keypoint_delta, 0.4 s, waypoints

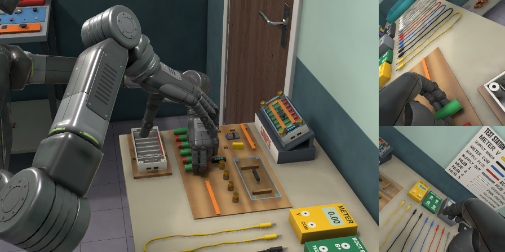R -20 498 811, 0 100 0, 98 0 19, 96, tips 15 -12 123, 21 106 124, 4 106 125, -13 107 122, -28 104 102. L 23 841 1177, 0 100 0, -18 0 98, 12, tips 15 -35 124, 23 -62 125, 6 -62 124, -10 -40 60, -21 -40 55. Base. Camera 856, 0 52 85, 100 0 0

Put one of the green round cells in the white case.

R501500500499500499499500499 L475459506501500487496500511t501486496i500507498m500506498r500499497l500499497 B500500500
